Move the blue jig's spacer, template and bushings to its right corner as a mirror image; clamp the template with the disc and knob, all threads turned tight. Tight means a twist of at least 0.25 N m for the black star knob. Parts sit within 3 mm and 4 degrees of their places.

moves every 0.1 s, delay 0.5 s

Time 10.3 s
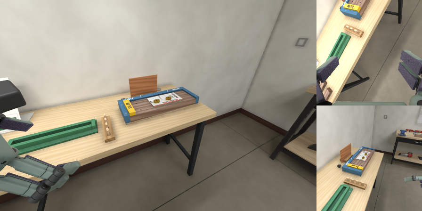C531 R451549289501576565578540452120e419572201

hold
B500499500
B500496501
B501493502
B501489503
B501485504
B502481505
B502478506
B502475507
B503472508
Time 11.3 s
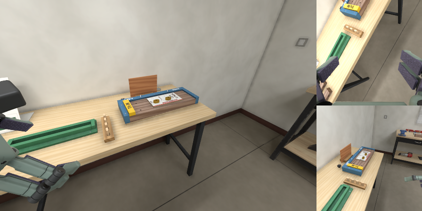C531 R451549289501576565578540452120e419572201

B503469509
B503466510
B503464510
B504462511
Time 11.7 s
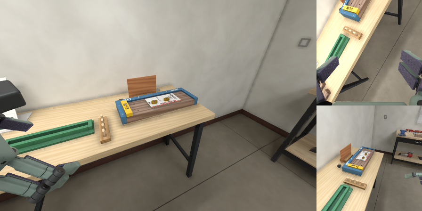C531 R451549289501576565578540452120e419572201

B504460512
B504459512
B504457512
B504455512
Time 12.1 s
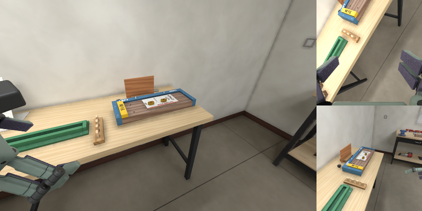C531 R451549289501576565578540452120e419572200

B504455512
B505455513
B505454513
B504455513
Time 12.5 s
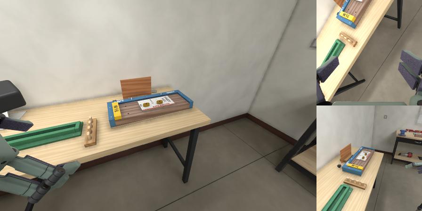C531 R451549289501576565578540452120e419572201

B504455512
B504456512
B504458512
B504459512
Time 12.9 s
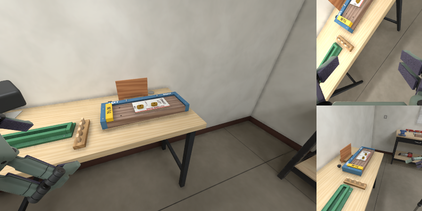C531 R451549289501576565578540452120e420572201

B504459512
B504462511
B504464510
B503468509
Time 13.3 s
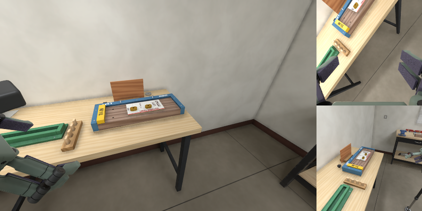C531 R451549289501576565578540452120e419572201

B503469509
B502472508
B502475507
B502479506
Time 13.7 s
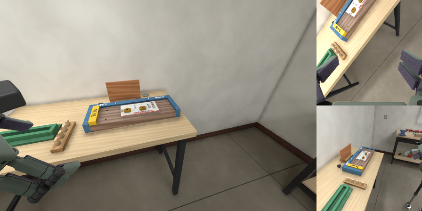C531 R451549289501576565578540452120e419572201

B502482505
B501486504
B501490503
B501493502
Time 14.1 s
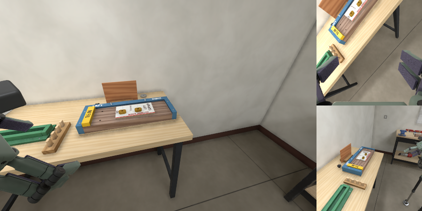C531 R451549289501576565578540452120e419572201

hold
hold
hold
hold
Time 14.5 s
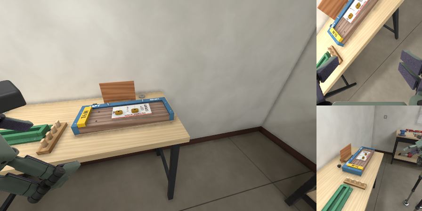C531 R451549289501576565578540452120e420572201

hold
R492504516499497498460
R484508532498494496460
R479510543497492495460
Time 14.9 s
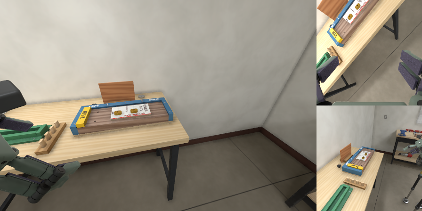C531 R451549289501576565578540452120e419572201

R477511547497491494460
R476513549497490494460
R476515550497489495460
R476516550497489495460
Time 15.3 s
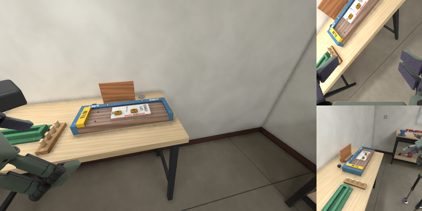C531 R449549291501576564579539453120e419571202

R476516548498490495500
R476518548498490495500
R476519549497489495500
R477519548497489495500
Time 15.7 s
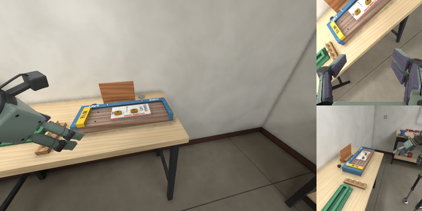C531 R440554310500580560587529461091e415567211

R476518548498489496500
R476518548498489496500
R476519549498489496500
R477520548498489496500
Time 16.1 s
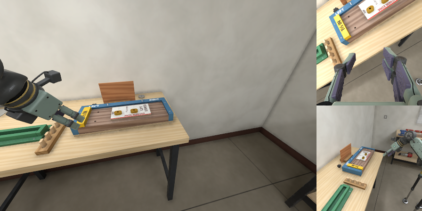C531 R429561331498583556594520474055e413562224

R477520547498488496500
R477521547499488496500
R477523547499489497500
R477524547498489497500
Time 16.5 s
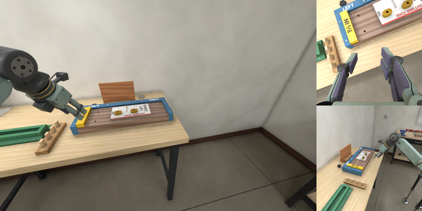C531 R419569351495586551599512488052e411559240

R478524546498489497500
R482521538499490497500
R485516530500492498500
R491509517500495500500
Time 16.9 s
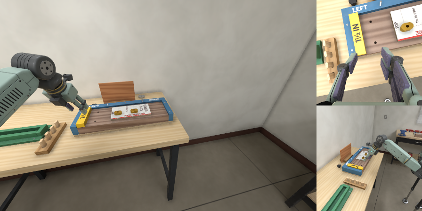C531 R409578371493588547600505504051e413559259

R497503507
hold
hold
R498512499
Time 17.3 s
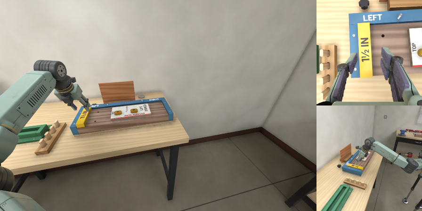C531 R400588389492590543598500519052e418561278

R496523498
R496525500
R498518502
R500510502
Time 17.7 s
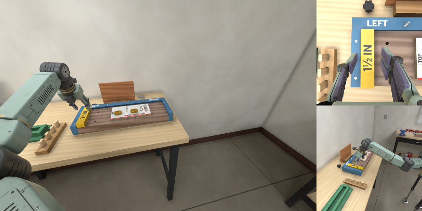C531 R398590393490590542597500523052e420562283

R500505501
hold
hold
R500499500500500499460
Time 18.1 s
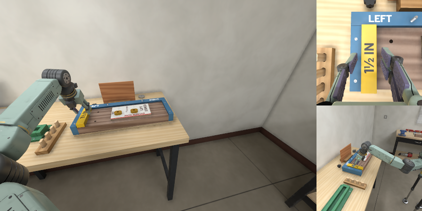C531 R397597393490590542597501523052e418565281

R500499500500500499460
R500500500500500500460
R500500500500500500460
R500500500500500500462
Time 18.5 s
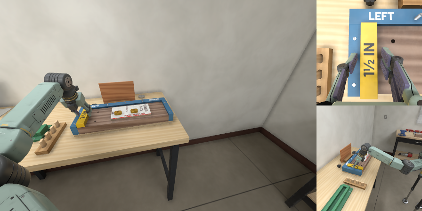C531 R397600394490590542597500523052e418567281

hold
hold
hold
hold
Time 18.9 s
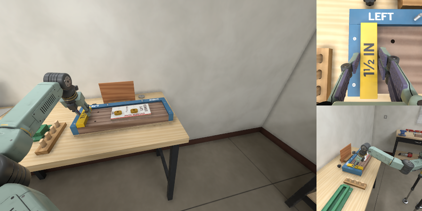C531 R397600394490590542597500523038e418567282

hold
R500493500
R500486500
R500477500
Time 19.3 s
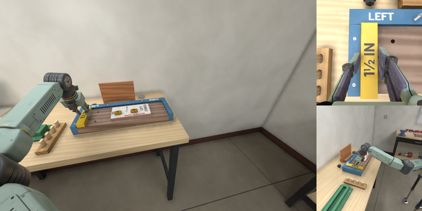C531 R397600394490590542597500523037e418567282

R504473501
R521478505
R540488509
R550493512
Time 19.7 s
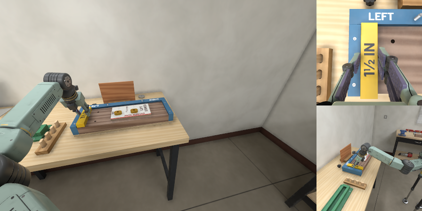C531 R397599394490590542597500523037e418566282

R554494512
R556495512
R556497512e510497514
R554499512
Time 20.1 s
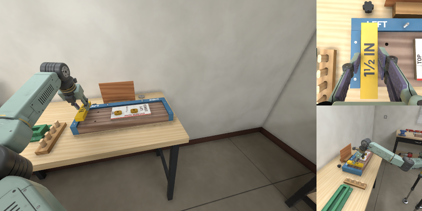C531 R400589395491590542597500523037e421561284

R555501513
R555501513
R555501512
R554501512
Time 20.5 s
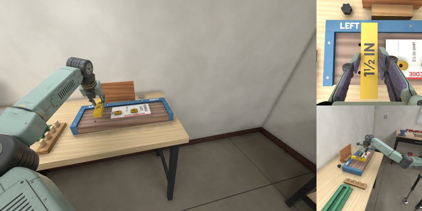C531 R422587400490590542597500523037e424558287

R554501512
R555502512
R554502512
R556504512
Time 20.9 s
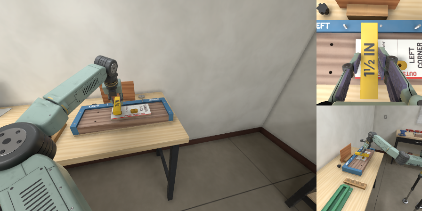C531 R446587405490590542597500523037e430556295

R555506512
R554508512
R552509512
R545508510
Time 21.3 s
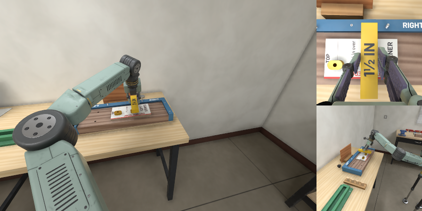C531 R469588411490590542597500523037e439554305

R534506508
R519503504
R506501501
hold
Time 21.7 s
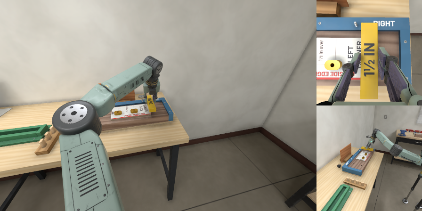C531 R493590416490590542597500523037e453554315

hold
R500508501
R499516501
R499517502
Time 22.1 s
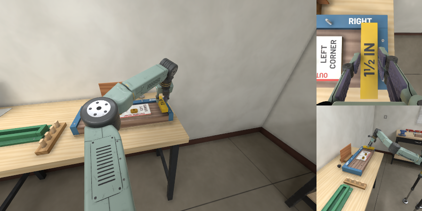C531 R508593420490590542597500523037e463555321

R500511502
R502505502
R502502503
hold
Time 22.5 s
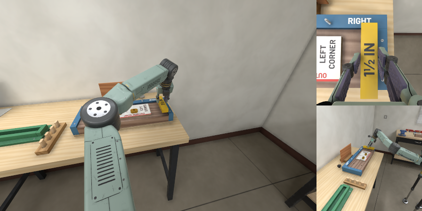C531 R508594420490590542597500523037e463555321

hold
R500501501501500500515
hold
hold
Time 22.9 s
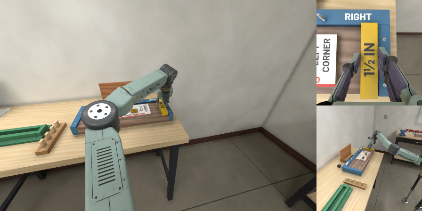C531 R508600421490590542597500523037e462558322

hold
hold
hold
hold
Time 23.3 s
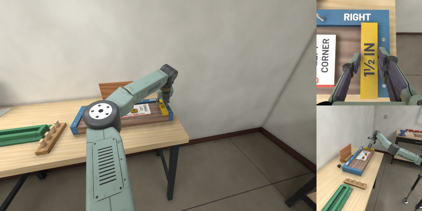C531 R508600421490590542597500523037e463558322

hold
R500489500
R499480500499499500494
R494481497498492498500
R488490495497485497500
R484495494496482497500
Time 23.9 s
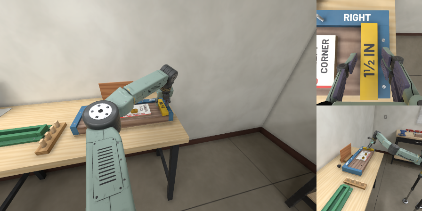C531 R508600421490590543597500523052e462558322

R484496494496481497500
R485496494496481497500
R484497494497481497500
R483497494497481498500
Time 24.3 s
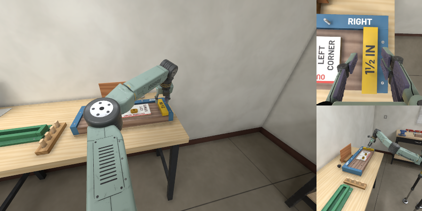C531 R507594421489591541596499528049e464555322

R483497494497481499500
R484497494497481500500
R484498494498481500500
R483498494498480500500
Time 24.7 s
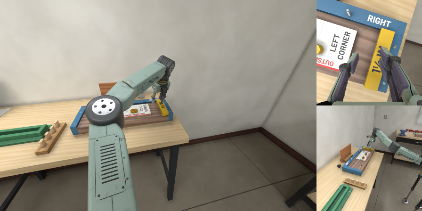C531 R500592418484593532585497553046e466554322

R483498493498481501500
R484499493499481501500
R484499494499481502500
R483499494499481502500
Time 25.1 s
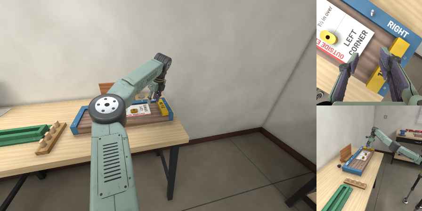C531 R493591415478595522567498575046e468552322

R484500494499481503500
R484500494500481503500
R484501494500480503500
R483501493500480504500
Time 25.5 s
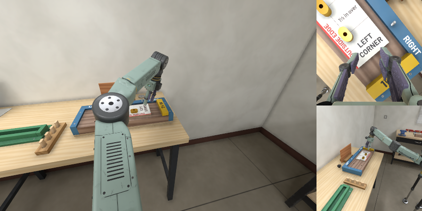C531 R487590413473595514546500589046e470552323

R484502493501481505500
R483502494501482505500
R484502494501483505500
R491501497500489503500
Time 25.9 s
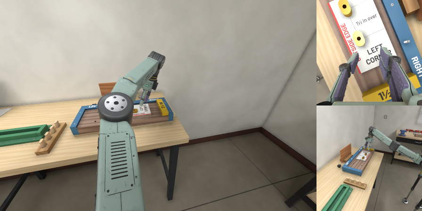C531 R479590410467594503515502599046e473552324

R497500499500496501500
hold
hold
R497510499
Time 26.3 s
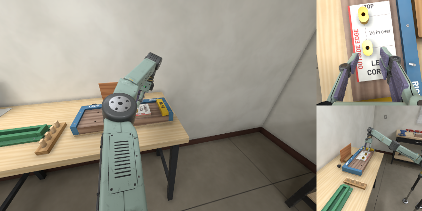C531 R472591407461592494486501599046e475553325

R495520499
R494522499
R496517499
R497510499
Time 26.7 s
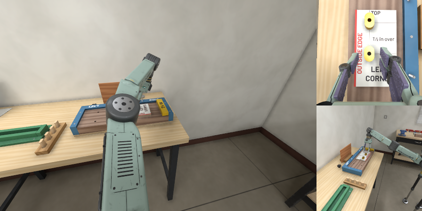C531 R469591406460591490477500597046e476554326

hold
R500501500
R500500500500500500460
R500500500500500500460
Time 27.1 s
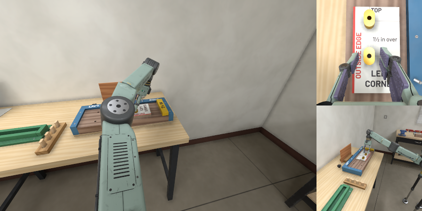C531 R468597406459591490477500597046e472556325

R500500500500500500460
R500500500500500500460
R500500500500500500465
hold
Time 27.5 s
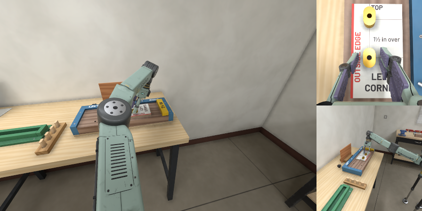C531 R467600406460591490477500597046e470557325

hold
hold
hold
hold
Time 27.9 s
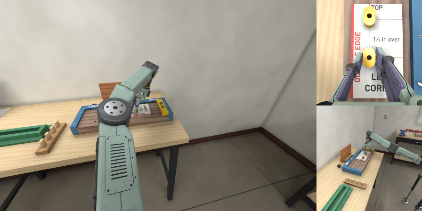C531 R467600406459591490477500597028e470557325

R496500498500504500500
R493500495500508500500
R491500494500510500500
R490500494500510500500e478499490
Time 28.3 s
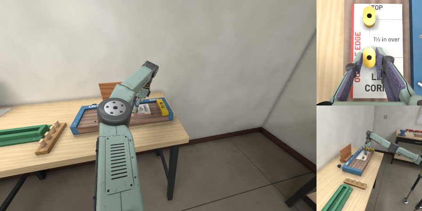C531 R467600406460591490477500597027e470557325

R490500494500510500500
R490500494500510500500
R490500495500510500500
R490500494500510500500
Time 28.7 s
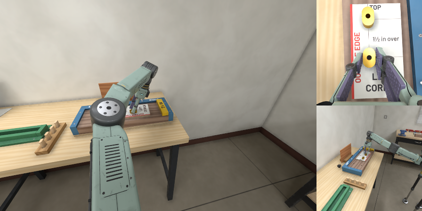C531 R466600404459591494484500599027e466556323

R491500492500510500500
R491500490500510501500
R492500490499509501500
R492500490499509500500
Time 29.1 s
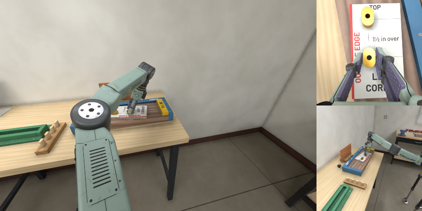C531 R462599402458591500499500600027e457555318

R491500490500510500500
R490500490500510500500
R491500490499510500500
R492500491499510500500
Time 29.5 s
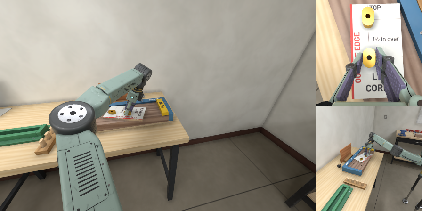C531 R458599398458591506514499599027e449553312

R491500491500510500500
R490500491500510500500
R490500492499510500500
R491500493499509500500
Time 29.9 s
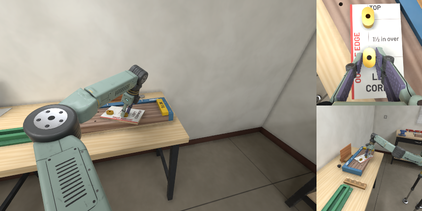C531 R454599394460591512528499596027e442552306

R490500493500509500500
R490500493500510500500
R490500494500510501500
R490500494500510501500
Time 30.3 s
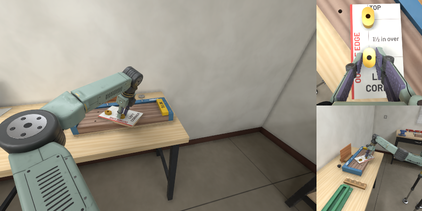C531 R451599391462591518540499591027e435551299

R491500495499510500500
R490500496499510500500
R490500496500510500500
R490500496500510500500
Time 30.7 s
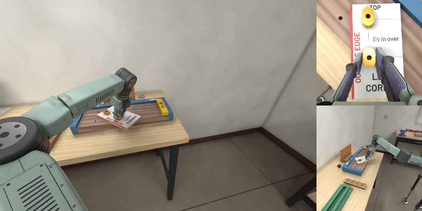C531 R447599388465591523555499584027e430552293

R490500497500510500500
R490500498500510500500
R489500498500509500500
R489500498500510501500
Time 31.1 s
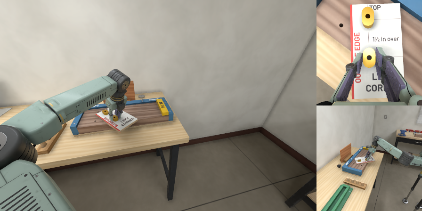C531 R443599386469591528566500575027e426553287

R489500499500510501500
R489500499500510500500
R489500500500509500500
R489500500500510500500
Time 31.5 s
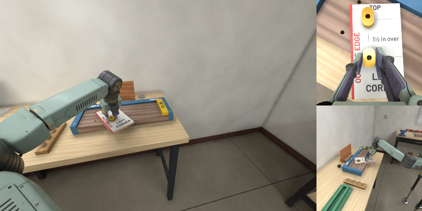C531 R439599384474591532577499564027e422555282

R490500501500510500500
R489500502500510500500
R489500502500509501500
R489500502500509501500
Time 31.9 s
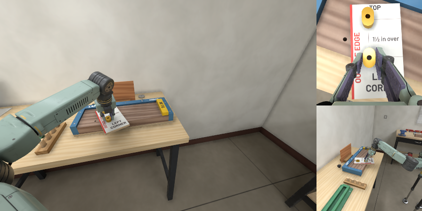C531 R434599384479591536585499552027e419557277

R489500503500510500500
R489500503500510500500
R489500504500510501500
R489500504500509501500
